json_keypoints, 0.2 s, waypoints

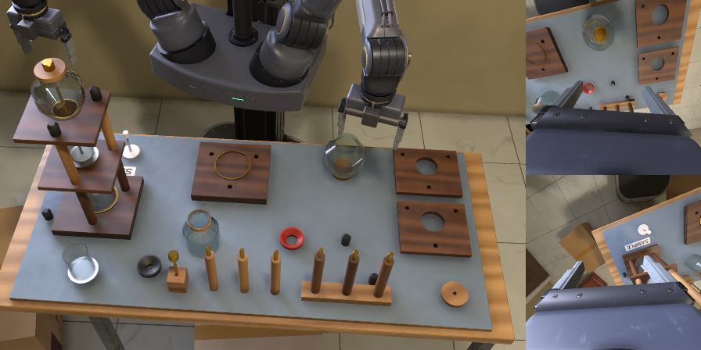R 434 -296 327, 0 0 -100, 0 100 0, 110. L 397 453 285, 0 0 -100, 0 100 0, 110. Base. Camera 1275 527 1280, -57 -20 -80, -33 94 0
{"right": {"points": [434.2, -296.2, 447.4, 434.0, -361.2, 327.4, 434.0, -231.2, 327.3]}, "left": {"points": [397.5, 452.8, 404.6, 397.3, 517.7, 284.5, 397.2, 387.7, 284.6]}, "base": [0.0, 0.0, 0.000]}

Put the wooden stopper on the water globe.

{"right": {"points": [404.7, -242.9, 447.4, 404.6, -308.0, 327.4, 404.6, -178.0, 327.3]}, "left": {"points": [397.5, 452.8, 404.6, 397.3, 517.8, 284.6, 397.3, 387.8, 284.6]}}
